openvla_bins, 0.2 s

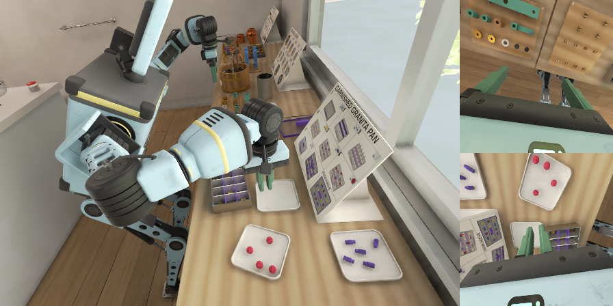R 94 86 660, 12 79 61, -97 21 -8, 12. L -69 -367 1158, 14 78 61, 4 61 -79, 110. Base. Camera 659, -13 -79 -60

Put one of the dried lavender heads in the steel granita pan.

128 128 128 128 128 128 28 128 128 128 128 128 128 255 133 102 132
